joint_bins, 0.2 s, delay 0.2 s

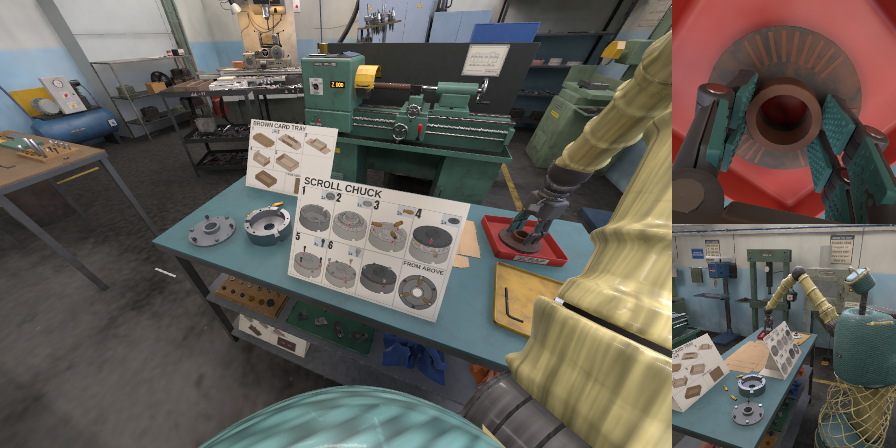R joints 157 32 -52 101 0 -39 39, 430 -823 38, 0 1 -100, 99 -13 0, 51. Torso joints 556. Base. Head -20 40. Camera 130 -48 555, 72 -26 -65, -35 -94 -1

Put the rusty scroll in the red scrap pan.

128 129 128 127 128 128 128 160 128 128 128 128 128 128
